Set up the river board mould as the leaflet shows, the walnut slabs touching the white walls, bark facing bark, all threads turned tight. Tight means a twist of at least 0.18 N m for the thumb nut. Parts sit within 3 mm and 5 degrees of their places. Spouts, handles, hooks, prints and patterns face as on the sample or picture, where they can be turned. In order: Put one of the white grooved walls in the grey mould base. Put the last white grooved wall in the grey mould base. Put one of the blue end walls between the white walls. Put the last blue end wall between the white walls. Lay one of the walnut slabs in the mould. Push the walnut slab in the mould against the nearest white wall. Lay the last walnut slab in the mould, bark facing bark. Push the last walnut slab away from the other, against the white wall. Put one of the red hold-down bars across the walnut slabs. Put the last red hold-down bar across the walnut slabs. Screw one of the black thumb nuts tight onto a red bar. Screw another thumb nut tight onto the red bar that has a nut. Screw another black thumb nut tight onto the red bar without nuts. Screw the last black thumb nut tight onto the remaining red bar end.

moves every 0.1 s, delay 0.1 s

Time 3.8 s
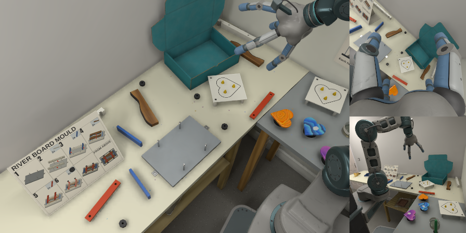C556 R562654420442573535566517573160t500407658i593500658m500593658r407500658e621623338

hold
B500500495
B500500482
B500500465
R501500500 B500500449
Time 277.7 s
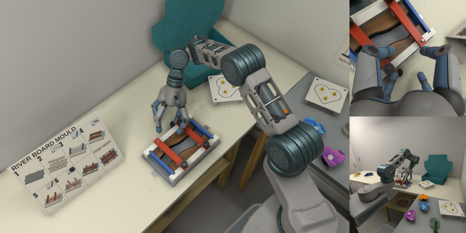C556 R496749407484586451420518557086t500447657i552500657m500553657r448500658e550662401

R495499500
R497499500
hold
hold
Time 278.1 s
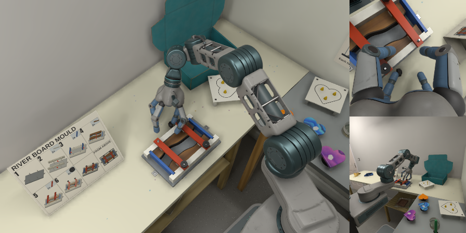C556 R494748407484586451420518557086t500447657i552500657m500553657r448500658e548663401

hold
hold
hold
hold
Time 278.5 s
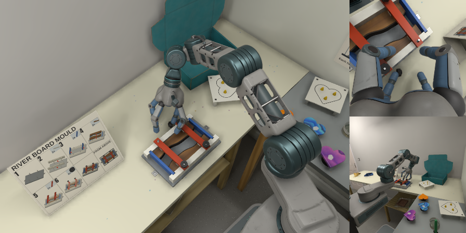C556 R494748407484586451420518557086t500447657i552500657m500553657r448500658e548663401

hold
hold
hold
hold
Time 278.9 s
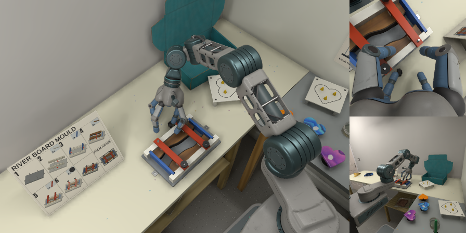C556 R494748407484586451420518557086t500447657i552500657m500553657r448500658e548663401

hold
hold
hold
hold
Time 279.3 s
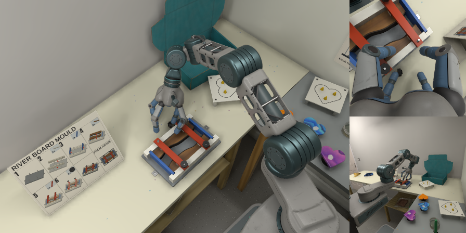C556 R494748407484586451420518557086t500447657i552500657m500553657r448500658e548663401

hold
hold
R500497499
R500494499
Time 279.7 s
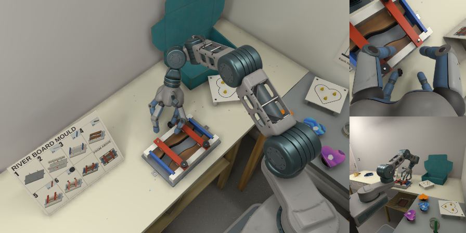C556 R494748407484586451420518557086t500447657i552500657m500553657r448500658e548663401

R498493499
R496494499
R493497498
R492499498
